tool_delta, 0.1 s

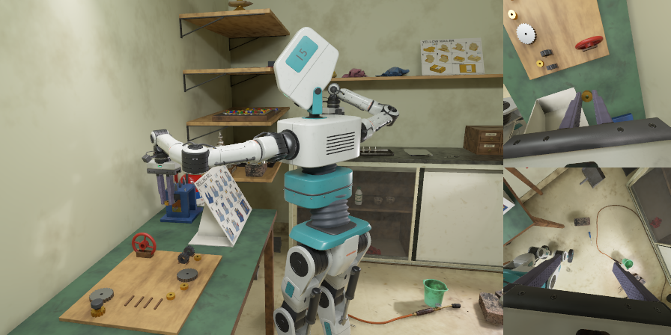R 422 320 1874, 0 100 0, 79 0 62, 128. L -349 470 1354, 2 100 0, -94 2 35, 26. Base. Camera 659, -1 24 97, 100 2 0

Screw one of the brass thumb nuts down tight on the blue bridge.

R500500500 L445522494499500495474
